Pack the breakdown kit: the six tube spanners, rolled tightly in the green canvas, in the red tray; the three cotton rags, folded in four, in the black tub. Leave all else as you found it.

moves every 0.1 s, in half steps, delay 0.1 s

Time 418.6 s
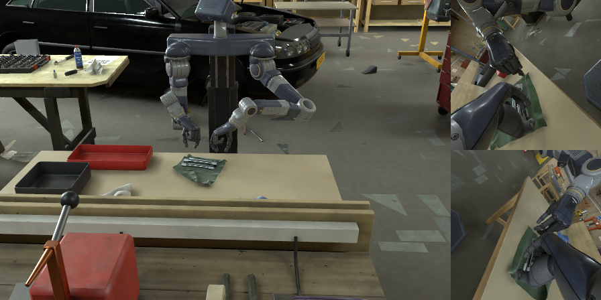C525 R459723723492597475596500471015t515526625i515568625m506543574r490540566l478539560e442722797 L495723710495599486598502479027t515474624i524432625m506432625r490459566l479461560e591687738

L500508503510516495500
L500504503507510498500
L500500503504504498500
hold
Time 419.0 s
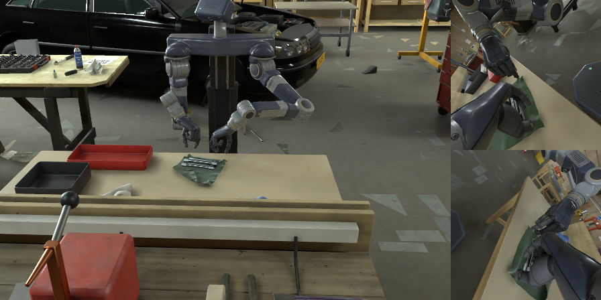C525 R459723723492597475596500471015t515526625i515568625m506543574r490540566l478539560e442722797 L495725710497600492596500470027t515474624i524432625m506432625r490459566l479461560e589686735

hold
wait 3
L497500503
hold
hold
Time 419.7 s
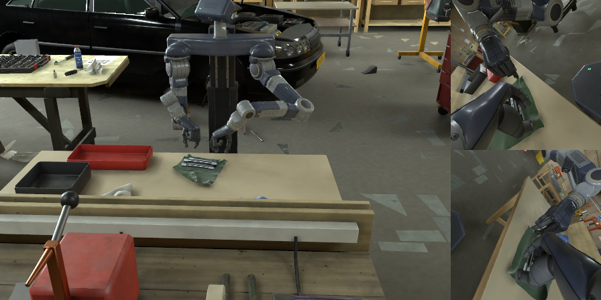C525 R459723723492597475596500471015t515526625i515568625m506543574r490540566l478539560e442722797 L495725710497600492596500471027t515474624i524432625m506432625r490459566l479461560e589686735

hold
R500494489501500501500
R500490473504500504500
R500488459507500504500
R500486453509500505500
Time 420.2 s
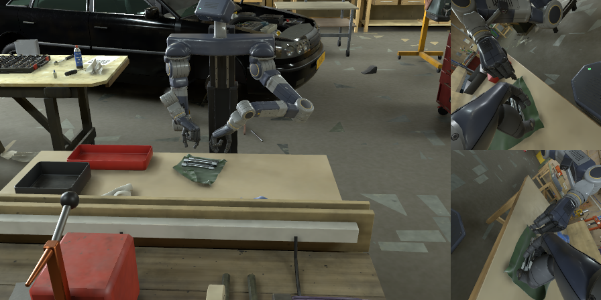C525 R459722719490597477596503471015t515525625i515568625m506543574r490540566l478539560e446722787 L495725711497600492596500471027t515474624i524432625m506432625r490459566l479461560e589686735

R498486449507500507500
R499488448506500505500
R498490449506502505500
R498494449505502507500
